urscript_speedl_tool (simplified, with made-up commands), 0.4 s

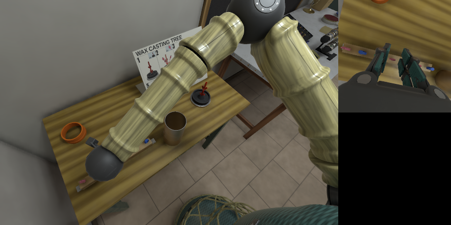R -189 599 173, -24 91 35, 82 -1 57, 31. Base. Camera 707, 5 85 53, 100 -6 0

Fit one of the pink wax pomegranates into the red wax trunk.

speedl(in_tool([-0.005, 0.000, 0.015, 0.00, 0.00, 0.00]), a=5)
rq_move(184)
set_base([0.000, 0.000, 0.000])
